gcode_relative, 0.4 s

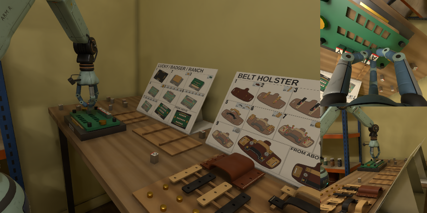R 390 302 95, 0 0 -100, 14 99 0, 16, tips 0 -14 146, 15 8 147, -15 8 147. Base. Camera 1 -541 337, 68 68 -27, 71 -70 3

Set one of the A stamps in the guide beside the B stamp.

G91 G1 X-0.7 Y-0.9 Z-14.8 A-0.4 B0.3 C1.0 S1.3
